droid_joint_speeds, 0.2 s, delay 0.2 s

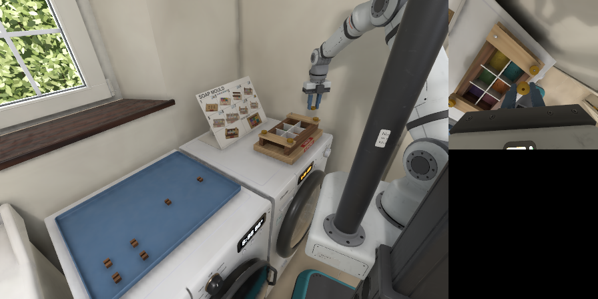R joints -35 38 86 0 57 2, 549 348 1027, -1 -1 -100, 55 -83 0, 27. Torso joints 559. Base. Camera -476 215 1424, 70 46 -54, 51 -86 -7

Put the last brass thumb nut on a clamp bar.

[-0.12, 0.56, -1.09, 0.02, 0.52, -0.41, 1.00, 0.000, 0.000, 0.000, 0.00]
